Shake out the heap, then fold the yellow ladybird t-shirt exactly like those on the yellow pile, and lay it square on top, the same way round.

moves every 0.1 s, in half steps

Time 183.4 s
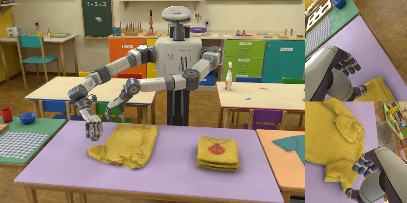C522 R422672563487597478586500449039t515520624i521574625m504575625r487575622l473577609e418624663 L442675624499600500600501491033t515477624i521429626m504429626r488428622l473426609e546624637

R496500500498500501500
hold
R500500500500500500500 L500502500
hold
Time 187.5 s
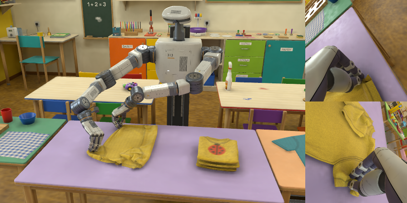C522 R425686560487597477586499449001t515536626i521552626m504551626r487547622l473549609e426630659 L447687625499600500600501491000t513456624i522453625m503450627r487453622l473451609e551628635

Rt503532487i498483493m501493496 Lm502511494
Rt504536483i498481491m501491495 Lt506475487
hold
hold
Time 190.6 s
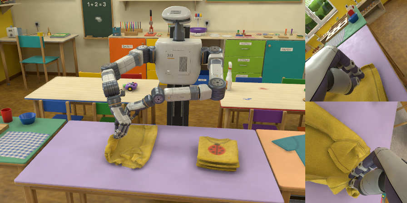C522 R456666556464593490587529459000t515539625i522552626m504551625r487547622l473549609e436616648 L462677623468595502594532492000t512454622i523451625m503448627r487450622l473447609e580634628

R543506495505496511500 L521502498501500513500
R541512494506496510500 L521504498501500513500
R541516494506496508500 L523506497501500513500
R539522495504498509500 L521512498503500512500
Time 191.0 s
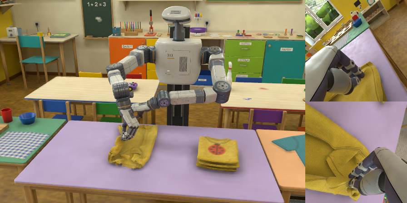C522 R464668555458591492585536463000t515539625i522552626m504551625r487547622l473549609e443616644 L466678623460592503591540493000t512454622i523450626m503448627r487450622l473447609e587639629

R535528496504498509500 L519512499502500510500
R529532497503498507500 L514514498501500508500
R525532498502498506500 L512514497500500506500
R519532499502498506500 L508514499500500506500
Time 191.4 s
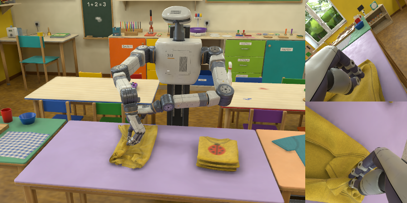C522 R470675555454588494584541464000t515539625i522552626m504551625r487547622l473549609e450618642 L469681622455589504589545493000t512454622i523450626m503448627r487450622l473447609e592644632

R514532498 L506514500
R510530498 L504512500
R506526500501500502500 L504510498501500502500
R504518498 L502508499
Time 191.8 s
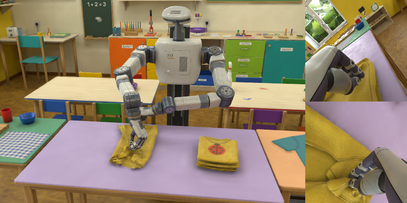C522 R471680554452588494583543465000t515539625i522552626m504551625r487547622l473549609e454620641 L470683622453588504588547493000t512454622i523450626m503448627r487450622l473447609e593647633

R502512499 L502506499
R502506499
hold
hold
hold
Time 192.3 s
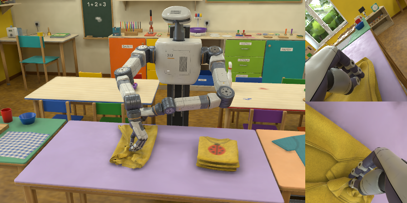C522 R471682554452588494583543465000t515539625i522552626m504551625r487547622l473549609e455621641 L470683622453588504588547493000t512454622i523450626m503448627r487450622l473447609e593648634

L504490500499500498500t501504501i500497501m500499500r500497500l499497500
R503502501 L508476499498498496500t500516503i501486503m499493500r500489501l498489501e509468485
R504502500 L516458496497494493500t501527502i501474502m498477501r500479501l498477501
R506504500 L524446494498492490500t500528501i500475500m500475501r500477500l501476500
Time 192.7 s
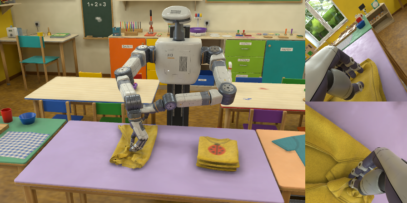C522 R472682554452588494583543465000t515539625i522552626m504551625r487547622l473549609e455621641 L472679622455589503589545494016t513469624i524437629m502438627r487438623l471435611e595642631

L532448493500490489500t501519499m501484499r500486499
R504502498 L539454490500490489500t501509500i498491498m502492498r500491499l502492499
L544460486500488489500t501502500i498497499r500495499
R503500501 L545462483500486489500i499499499
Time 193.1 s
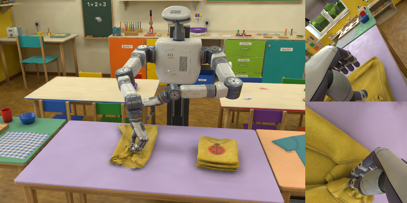C522 R473682554452588494583543465000t515539625i522552626m504551625r487547622l473549609e456621641 L479669620462593499593538501051t514487624i522420626m504421626r487421622l473418610e602633628

R503500501499500498500 L549466482501484491500
L552468478501484491500t501499500i499501499m500501499
L557470476502482490500t501499501m500501500
R502502499 L560472473501480493500e550470505
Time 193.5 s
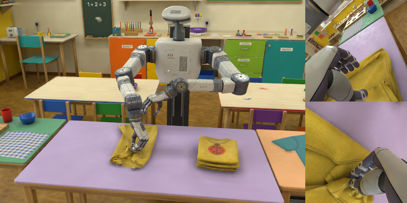C522 R473682554453588494583542465000t515539625i522552626m504551625r487547622l473549609e455621641 L490663615468595495594532512050t514486624i521421625m504421625r487420621l473418610e610627628

R502502499499500498500 L566478470501478493500
L569482467501476493500
R500500500499500498500 L570486466502476495500
R500500500499500498500 L568490465502476495500
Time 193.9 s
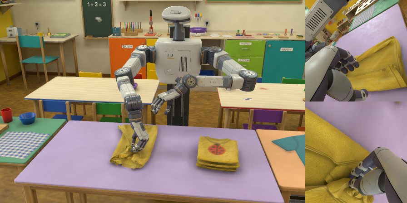C522 R473683554454588494584541465000t515539625i522552626m504551625r487547622l473549609e455622641 L506659608474596491591528530049t515485625i521421625m504421626r487420621l473418610e621623631

R500500500499500498500 L556494472501480497500
L539498479501486497500
L520500490
hold
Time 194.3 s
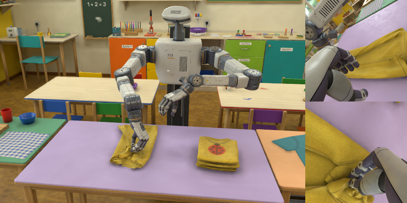C522 R473683554454589493584541464000t515539625i522552626m504551625r487547622l473549609e455622641 L513658604476597490589526538049t515485625i521421625m504421626r487420621l473418610e627622633

L500500500
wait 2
R500498500498500496500t504530487i498484493m500495497r500503501l499503501
R500496500497500493500t502507496i500505501m500511501r499515503l496513503e483496505
R498496501495500489500t501478501i500527502m500527502r498532502l496531502
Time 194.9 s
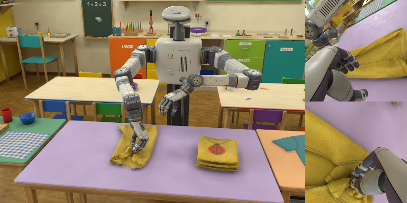C522 R474682554456589493585539464000t514539625i521552626m504552625r487549622l472551610e453622642 L513658604476597490589526538049t515485625i521421625m504421626r487420621l473418610e627622633

R496492502495500487500t501468501i500534499m500536500r500537499l501531500
R495492504493500483500t500465500i499528498r501525498l504524497
R494490502492500482500i500515497r502511498l503512497
R493490505492500482500t500492499r501505499l501508498
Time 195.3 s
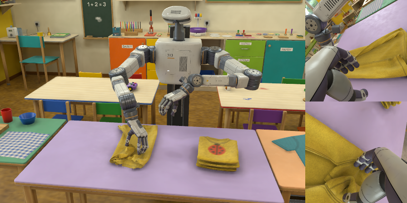C522 R473681554466593488589527463066t515506625i521588626m504588625r487587622l472587610e446623644 L513658604476597490589526537049t515485625i521421625m504421626r487420621l473418610e627622633

R495488504492500482500
R493488503492500482500
R493488503492500482500
R491488504494500481500
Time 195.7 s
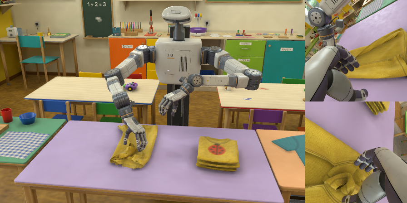C522 R472678555479596483591513462070t515504625i521590625m504589625r487590622l472591608e439625648 L513658604476597490589526537049t515485625i521421625m504421626r487420621l473418610e627622633

R491488504494500481500
R488486503492500482500
R491488504492500482500
R489486505494500481500
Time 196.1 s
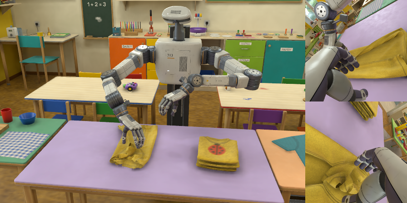C522 R471676555491597478592499461070t515504625i521590625m504589625r487590622l472591608e434628652 L513658604476597490589526537049t515485625i521421625m504421626r487420621l473418610e627622633

R489486505494500481500
R487486505495500483500
R489486505494500485500
R491490504495500487500
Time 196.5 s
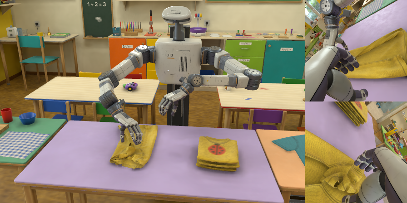C522 R469673556503597474591486462070t515504625i521590625m504589625r487590622l472591608e430630655 L513658604476597490589526537049t515485625i521421625m504421626r487420621l473418610e627622633

R494494502496500491500
hold
hold
hold
R500500500
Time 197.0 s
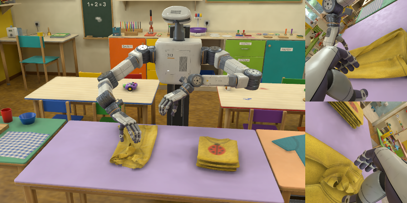C522 R468672557507596472591482462070t515504625i521590625m504589625r487590622l472591608e429631656 L513658604476597490589526538049t515485625i521421625m504421626r487420621l473418610e627622633

R500498500502504499500
R500498500503508501500
R500498500501510502500e489490505
R500498500501512502500
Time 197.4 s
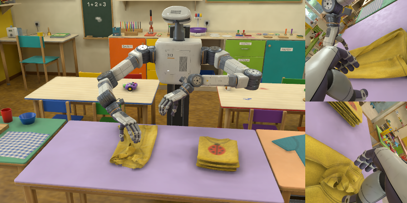C522 R468672557506596473589483458070t515504625i521590625m504589625r487590622l472591608e428631657 L513658604476597490589526537049t515485625i521421625m504421626r487420621l473418610e627622633

R502496499503514501500
R502496499503518501500
R502494499503520501500
R500494500503524503500
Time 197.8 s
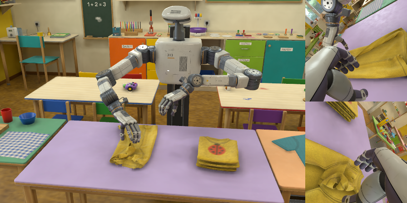C522 R468671557502597474583485447070t515504625i521590625m504589625r487590622l472591608e426629658 L513658604476597490589526537049t515485625i521421625m504421626r487420621l473418610e627622633

R502494499505526502500
R502496499505528502500
R502494499504528500500
R500494500504528500500
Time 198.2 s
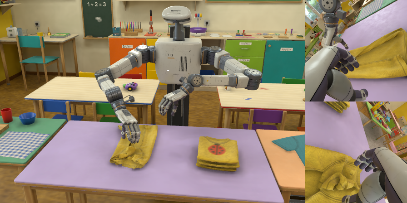C522 R468670556496597478572488432070t515504625i521590625m504589625r487590622l472591608e424627659 L513658604476597490589526538049t515485625i521421625m504421626r487420621l473418610e627622633

R500496500504530500500
R502496499505530502500
R501496497505530502500
R501496497506530500500e503484492
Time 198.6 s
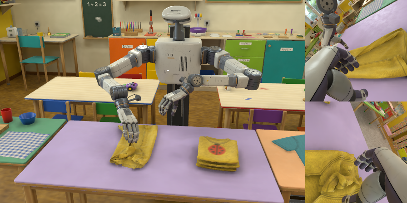C522 R468669557492598482558490419070t515504625i521590625m504589625r487590622l472591608e424625658 L513658604476597490589526537049t515485625i521421625m504421626r487420621l473418610e627622633

R502498499506530498500
R502496499506530500500
R502498499506530500500
R501496497506530498500
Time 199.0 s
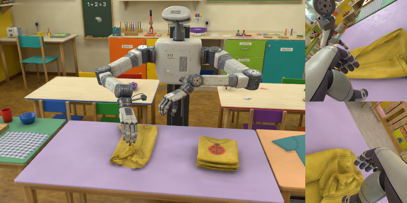C522 R469668557489599489537494407070t515504625i521590625m504589625r487590622l472591608e425622657 L513658604476597490589526537049t515485625i521421625m504421626r487420621l473418610e627622633

R499498498506528498500
R499498498506528498500
R499500498506530498500
R499500498506530498500
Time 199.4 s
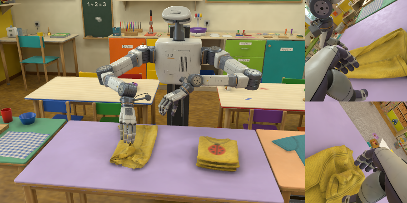C522 R468668556490599495518497402070t515504625i521590625m504589625r487590622l472591608e428622655 L513658604476597490589526537049t515485625i521421625m504421626r487420621l473418610e627622633

R500500500506530498500
R500500500506530498500
R499500498506532498500
R498500496505534496500
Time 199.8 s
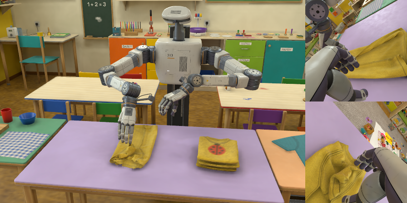C522 R468668556491600502496501400070t515504625i521590625m504589625r487590622l472591608e431622652 L513658604476597490589526537049t515485625i521421625m504421626r487420621l473418610e627622633

R500500496504534494500e520492485
R498500496504536494500
R499500498504536494500
R499502498504538494500
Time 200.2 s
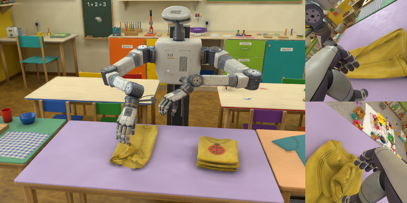C522 R468668556497600506471505404070t515504625i521590625m504589625r487590622l472591608e435621649 L513658604476597490589526537049t515485625i521421625m504421626r487420621l473418610e627622633

R498502496504538494500
R498502494503538492500
R500502496503538492500
R498504496503538492500
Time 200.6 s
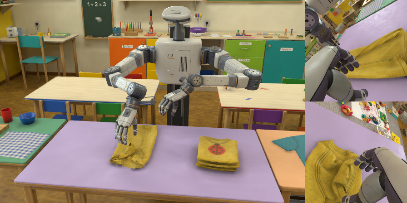C522 R468669555504600509447509416070t515504625i521590625m504589625r487590622l472591608e440621646 L513658604476597490589526538049t515485625i521421625m504421626r487420621l473418610e627622633

R498504496501538493500
R497504497501538491500
R499504498501536491500e521494489
R499504498500534494500
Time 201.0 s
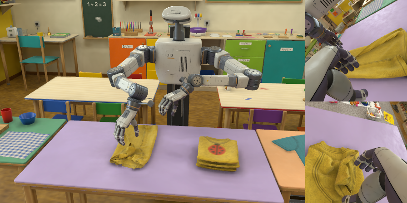C522 R468669555513599507427514433070t515504625i521590625m504589625r487590622l472591608e445621644 L513658604476597490589526537049t515485625i521421625m504421626r487420621l473418610e627622633

R500502496500532494500
R498506496500530494500
R499506498500526494500
R499506498498524494500
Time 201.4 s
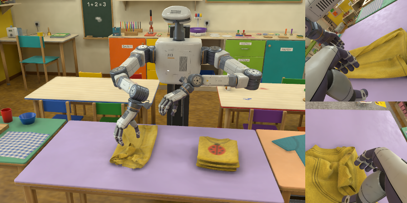C522 R468670554518598504415518450070t515504625i521590625m504589625r487590622l472591608e449621643 L513658604476597490589526538049t515485625i521421625m504421626r487420621l473418610e627622633

R501506497498522496500
R502508499498518496500
R502508499499514498500
R500508500499510498500
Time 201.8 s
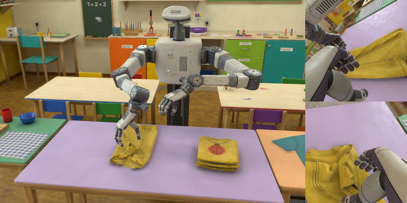C522 R469672553521598500410519461070t515504625i521590625m504589625r487590622l472591608e452622642 L513658604476597490589526538049t515485625i521421625m504421626r487420621l473418610e627622633

R499506498499508498500
R502510499
R502514499
R502522499
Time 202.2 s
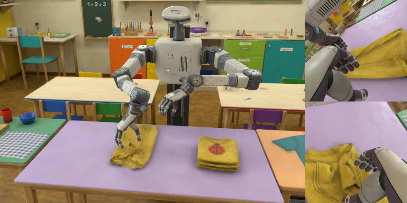C522 R469674553522598499409520465070t515504625i521590625m504589625r487590622l472591608e453622642 L513658604476597490589526537049t515485625i521421625m504421626r487420621l473418610e627622633

R500526500
R503526501
R500522500
R502516499
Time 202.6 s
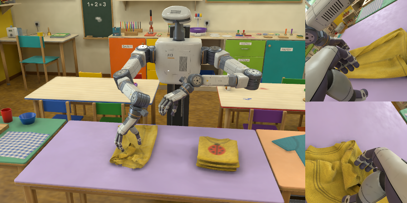C522 R469678553522598499409520465070t515504625i521590625m504589625r487590622l472591608e454625642 L513658604476597490589526537049t515485625i521421625m504421626r487420621l473418610e627622633

R500512500
hold
R500502500
hold
hold
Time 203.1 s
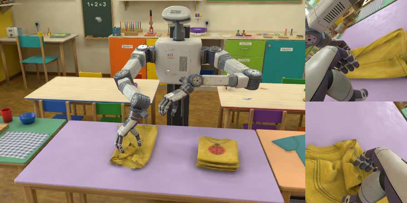C522 R469680553522598499409520465070t515504625i521590625m504589625r487590622l472591608e454626642 L513658604476597490589526537049t515485625i521421625m504421626r487420621l473418610e627622633

R505500502
R512500504
R521500504
R526500506
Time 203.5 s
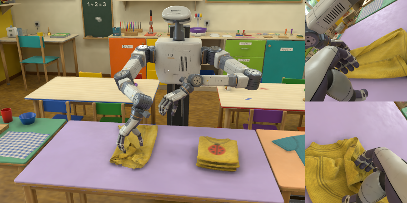C522 R472680554522598499409520465070t515504625i521590625m504589625r487590622l472591608e455626642 L513658604476597490589526537049t515485625i521421625m504421626r487420621l473418610e627622633

R529500507
R529500507
R529500507
R528500505e507496497
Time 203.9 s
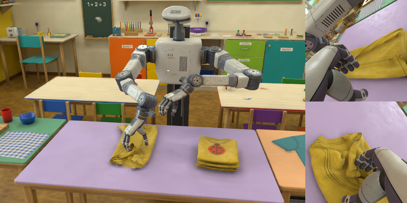C522 R478680555522598499409520465070t515504625i521590625m504589625r487590622l472591608e456627642 L513658604476597490589526537049t515485625i521421625m504421626r487420621l473418610e627622633

R526500506
R526498506
R525500507
R519500505
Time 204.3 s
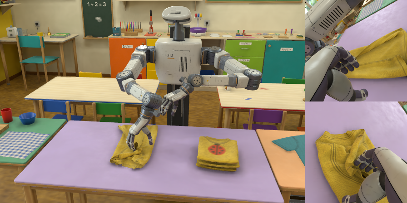C522 R483680557522598499409520465070t515504625i521590625m504589625r487590622l472591608e458626641 L513658604476597490589526537049t515485625i521421625m504421626r487420621l473418610e627622633

hold
hold
hold
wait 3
R507500501 L502500499
